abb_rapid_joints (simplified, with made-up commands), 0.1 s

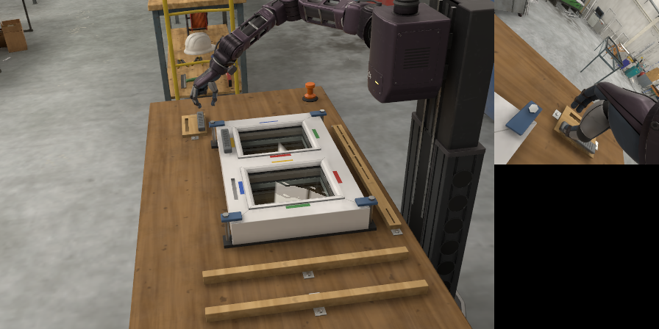R joints 97 55 -114 93 63 -44 53, 582 -269 965, 0 0 -100, 100 -1 0, 31, tips 12 18 104, 20 60 105, 5 61 105, -9 34 55, -18 33 49. Torso joints 703. Base. Camera 596 1303 1675, -7 -85 -52, -99 12 -5
MoveAbsJ [96.9,55.4,-114.2,92.8,62.6,-44.3,53.4], v10, fine, tool0;
g_MoveTo 30.7;
Set_thumb [12.4,17.6,103.9];
Set_index [19.8,60.5,104.9];
Set_middle [5.4,61.4,105.5];
Set_ring [-8.6,34.1,55.1];
Set_little [-17.9,33.0,49.4];
Set_torso [703.1];
Set_base [0.0,0.0,0.0];

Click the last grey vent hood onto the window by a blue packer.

MoveAbsJ [96.4,56.8,-116.6,80.8,75.3,-36.8,35.6], v500, fine, tool0;
g_MoveTo 30.9;
Set_thumb [12.5,17.3,104.1];
Set_index [20.0,59.8,104.9];
Set_middle [5.3,61.3,105.5];
Set_ring [-8.6,34.2,55.3];
Set_little [-17.3,33.0,49.6];
Set_torso [703.9];
Set_base [0.1,0.0,0.0];
